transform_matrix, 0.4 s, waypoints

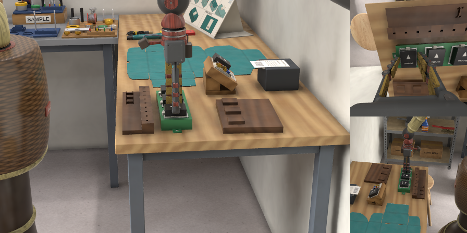R 565 -69 66, 0 0 -100, -7 100 0, 56. Base. Camera 569 -1565 603, 0 93 -36, 100 0 -1
matrix: -0.998 -0.070 0.004 0.565 -0.070 0.998 0.001 -0.069 -0.004 0.001 -1.000 0.066; gripper: 0.056
base: 0.000 0.000 0.000

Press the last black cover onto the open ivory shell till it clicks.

matrix: -0.998 -0.070 0.003 0.565 -0.070 0.998 0.002 -0.069 -0.004 0.002 -1.000 0.070
